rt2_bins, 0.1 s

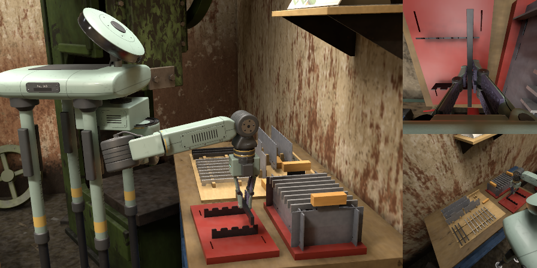R 621 -203 91, 0 1 -100, 94 35 0, 10. Base. Camera 775 -1408 630, -22 94 -26, 98 22 -3

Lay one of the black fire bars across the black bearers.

0 129 127 127 129 129 130 255 128 128 128
